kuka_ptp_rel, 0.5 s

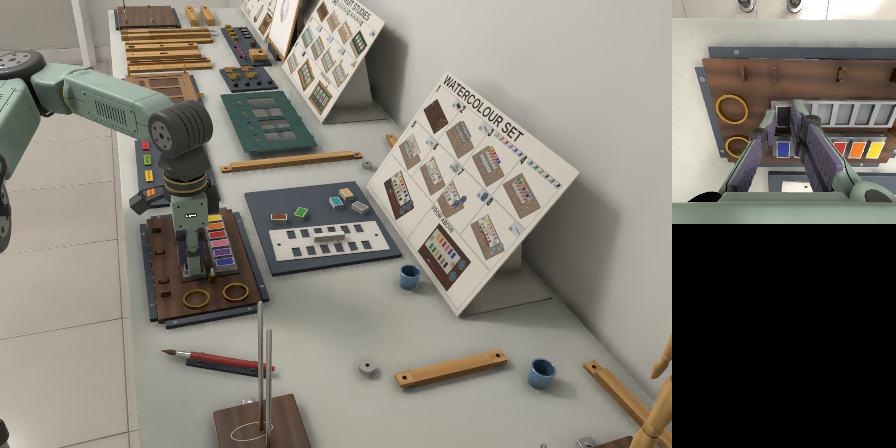R joints -87 93 81 141 81 94 125, 515 83 42, 0 0 -100, 0 100 0, 18. Torso joints 568. Base. Camera 460 -692 667, 30 76 -58, 94 -32 7

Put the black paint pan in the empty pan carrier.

PTP_REL {A1 0.03, A2 0.01, A3 0.01, A4 0.13, A5 0.02, A6 -0.04, A7 -0.15}
GRIP(33.4)
